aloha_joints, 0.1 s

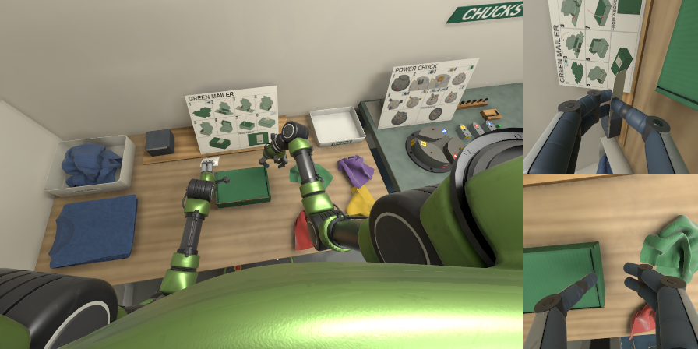R joints 0 6 90 39 -92 96, 508 -158 945, 0 -2 -100, -7 -100 2, 36, tips 0 -27 145, 12 26 146, -12 26 147. L joints -18 -12 104 -7 -67 15, 542 116 986, 91 -6 -41, -41 4 -91, 0, tips 0 7 144, 12 -4 146, -12 -5 146. Torso joints 801. Base. Camera 92 -13 1785, 41 -9 -91, -21 -98 0
[-0.316, -0.212, 1.816, -0.126, -1.171, 0.267, 0.00, 0.000, 0.007, 0.144, 0.012, -0.004, 0.146, -0.012, -0.005, 0.146, 0.008, 0.104, 1.565, 0.679, -1.602, 1.680, 0.29, 0.000, -0.027, 0.145, 0.012, 0.026, 0.146, -0.012, 0.026, 0.147, 0.801, 0.000, 0.000, 0.000]

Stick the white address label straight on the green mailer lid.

[-0.558, -0.240, 1.835, -0.225, -1.202, 0.519, 0.00, 0.000, -0.012, 0.134, 0.012, 0.014, 0.136, -0.012, 0.013, 0.137, 0.008, 0.105, 1.564, 0.679, -1.602, 1.680, 0.29, 0.000, -0.027, 0.145, 0.012, 0.026, 0.147, -0.012, 0.027, 0.146, 0.801, 0.000, 0.000, 0.000]
